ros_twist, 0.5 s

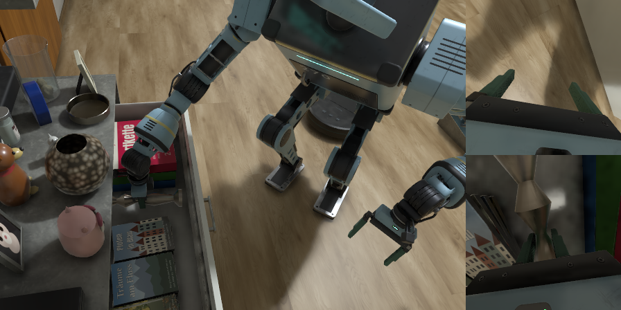R 529 -430 116, -1 0 -100, -76 -66 1, 31. L 369 298 316, 35 -24 -91, 0 -97 25, 110. Camera 1078 227 1214, -61 -34 -71, -56 83 8

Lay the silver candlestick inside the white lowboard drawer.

right_twist: {linear: {x: 0.003, y: 0.003, z: -0.072}, angular: {x: 0.07, y: 0.04, z: 0.10}}
right_gripper: {position: 0.000}
left_twist: {linear: {x: 0.000, y: 0.000, z: 0.000}, angular: {x: 0.00, y: 0.00, z: 0.00}}
left_gripper: {position: 0.110}
